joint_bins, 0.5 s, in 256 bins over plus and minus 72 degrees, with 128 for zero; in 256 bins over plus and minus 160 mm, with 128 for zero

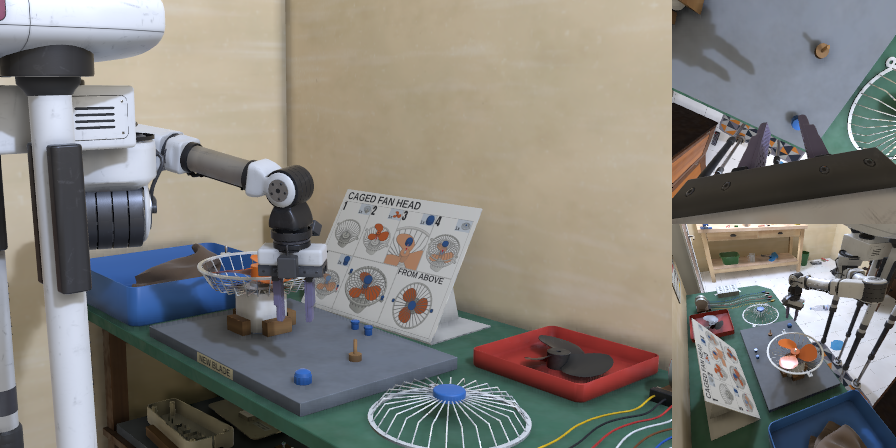R joints -71 102 93 139 89 79 -108, 575 20 132, 7 4 -100, 66 -75 2, 40. Torso joints 668. Base. Camera -232 -1105 530, 61 77 -17, 78 -62 0

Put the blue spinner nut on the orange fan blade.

138 122 139 128 135 124 112 92 128 128 128 128
